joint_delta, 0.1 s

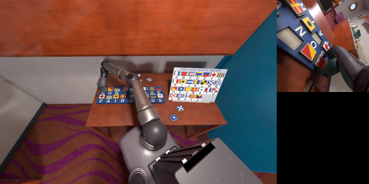R joints 10 90 72 29 -36 96 -142, 666 145 31, 17 29 -94, -88 48 -1, 24, tips 15 20 124, 15 72 125, 7 45 63, -10 43 56, -22 42 51. Torso joints 611. Base. Camera 8 118 747, 52 -29 -81, -48 -88 0

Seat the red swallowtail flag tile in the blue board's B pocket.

R501500500502500498500486t500503499i501496499m500499500r500501500l500500500 B500500500
